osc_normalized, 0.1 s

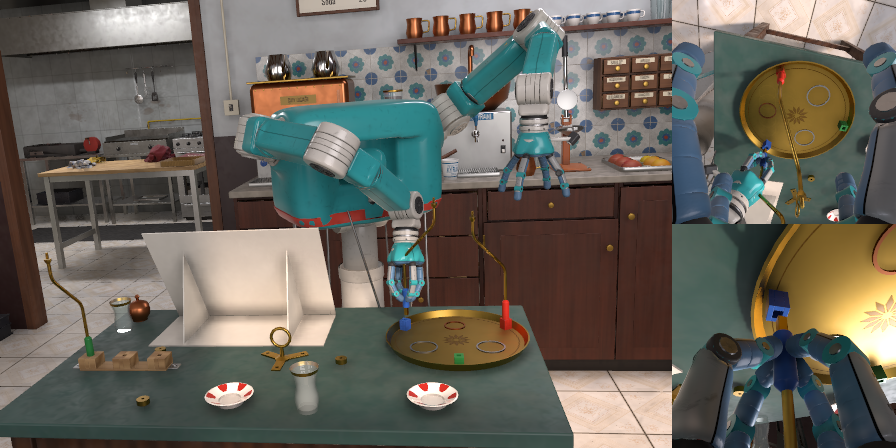R 306 -28 81, 27 -19 -94, 96 -2 28, 9, tips 0 -11 122, 11 0 122, 0 12 122, -11 0 122. L 455 216 323, -1 -1 -100, 90 43 -1, 126, tips 0 72 123, 73 0 123, 0 -73 123, -73 0 123. Base. Camera 1544 -692 575, -90 37 -22, 39 92 -7

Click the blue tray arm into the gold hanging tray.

[0.000, 0.000, 0.000, 0.000, 0.000, 0.000, 1.00, 0.000, 0.000, 0.000, 0.000, 0.000, 0.000, 0.000, 0.000, -0.007, 0.000, 0.000, 0.000, 0.000, 0.000, 0.000, 0.000, 0.000, 0.000, -1.00, 0.000, 0.000, 0.000, 0.000, 0.000, 0.000, 0.000, 0.000, 0.000, 0.000, 0.000, 0.000, 0.000, 0.000, 0.000]
